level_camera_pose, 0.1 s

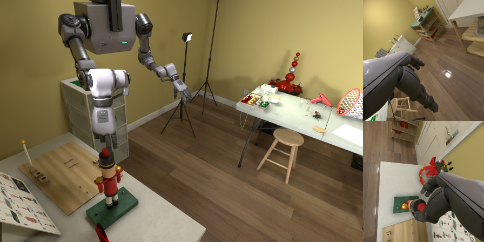R -222 492 661, -7 94 33, 24 34 -91, 51, tips 15 14 124, 24 80 125, 5 80 125, -11 40 66, -27 37 59. L 41 659 1386, 15 99 1, -64 9 76, 96, tips 15 12 123, 26 -105 124, 5 -106 125, -16 -106 122, -40 -102 103. Base. Camera 898, 4 51 86, 100 -7 0
R445623415493594533524534409051t500500500i500500500m500500500r500500500l500500500 L510665597515599501436509576096t500500500i500500500m500500500r500500500l500500500 B500500500

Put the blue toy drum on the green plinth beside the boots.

R448628427491594532538533414052t500499500
